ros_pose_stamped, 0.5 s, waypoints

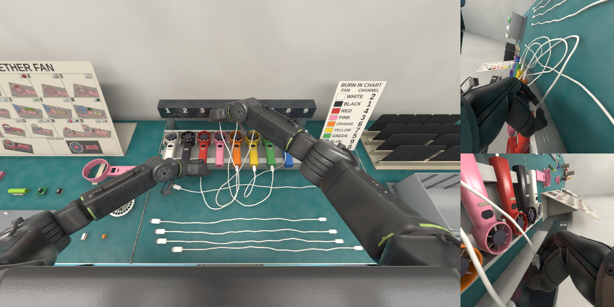R 676 46 142, 69 1 -73, -8 100 -6, 13, tips 14 21 90, 14 58 92, 5 37 62, -8 34 55, -18 33 50. L 475 112 47, 50 -6 -87, 2 100 -6, 2, tips 16 -28 90, 15 -48 92, 5 -37 53, -8 -36 47, -18 -35 43. Base. Head 0 56. Camera 125 1 695, 56 0 -83, 0 -100 0
right_pose: {position: {x: 0.6756, y: 0.0460, z: 0.1417}, orientation: {x: -0.047, y: 0.928, z: -0.012, w: 0.368}}
right_gripper: {position: 0.0133}
right_thumb: {thumb_x: 0.0142, thumb_y: 0.0214, thumb_z: 0.0903}
right_index: {index_x: 0.0142, index_y: 0.0577, index_z: 0.0917}
right_middle: {middle_x: 0.0051, middle_y: 0.0368, middle_z: 0.0622}
right_ring: {ring_x: -0.0080, ring_y: 0.0335, ring_z: 0.0554}
right_little: {little_x: -0.0178, little_y: 0.0330, little_z: 0.0498}
left_pose: {position: {x: 0.4752, y: 0.1122, z: 0.0467}, orientation: {x: 0.003, y: 0.966, z: -0.030, w: 0.258}}
left_gripper: {position: 0.0023}
left_thumb: {thumb_x: 0.0157, thumb_y: -0.0279, thumb_z: 0.0904}
left_index: {index_x: 0.0152, index_y: -0.0480, index_z: 0.0920}
left_middle: {middle_x: 0.0052, middle_y: -0.0375, middle_z: 0.0530}
left_ring: {ring_x: -0.0083, ring_y: -0.0358, ring_z: 0.0467}
left_little: {little_x: -0.0184, little_y: -0.0350, little_z: 0.0432}
base: {forward: 0.0000, left: 0.0000, turn_left: 0.000}
head: {pan: 0.000, tilt: 0.976}

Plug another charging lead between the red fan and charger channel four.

right_pose: {position: {x: 0.6753, y: 0.0461, z: 0.1419}, orientation: {x: -0.046, y: 0.928, z: -0.011, w: 0.369}}
right_gripper: {position: 0.0136}
right_thumb: {thumb_x: 0.0147, thumb_y: 0.0206, thumb_z: 0.0903}
right_index: {index_x: 0.0141, index_y: 0.0577, index_z: 0.0917}
right_middle: {middle_x: 0.0051, middle_y: 0.0369, middle_z: 0.0624}
right_ring: {ring_x: -0.0080, ring_y: 0.0336, ring_z: 0.0555}
right_little: {little_x: -0.0173, little_y: 0.0331, little_z: 0.0492}
left_pose: {position: {x: 0.4840, y: 0.1126, z: 0.0474}, orientation: {x: 0.021, y: 0.965, z: -0.023, w: 0.261}}
left_gripper: {position: 0.0004}
left_thumb: {thumb_x: 0.0168, thumb_y: -0.0438, thumb_z: 0.0814}
left_index: {index_x: 0.0193, index_y: -0.0330, index_z: 0.0819}
left_middle: {middle_x: 0.0052, middle_y: -0.0375, middle_z: 0.0529}
left_ring: {ring_x: -0.0083, ring_y: -0.0360, ring_z: 0.0464}
left_little: {little_x: -0.0178, little_y: -0.0342, little_z: 0.0439}
base: {forward: 0.0000, left: -0.0001, turn_left: 0.000}
